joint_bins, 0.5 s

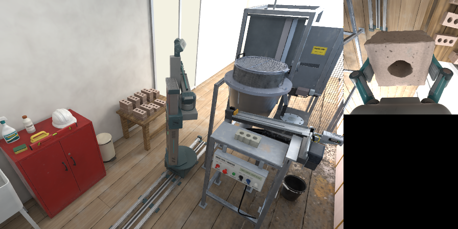R joints -92 112 42 42 -1 -111 33, 34 508 1112, 1 2 -100, -86 51 0, 91. Torso joints 644. Base. Camera -329 -1834 2127, 9 83 -55, 99 -11 0

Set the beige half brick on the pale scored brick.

129 128 128 128 128 128 128 212 128 74 70 71
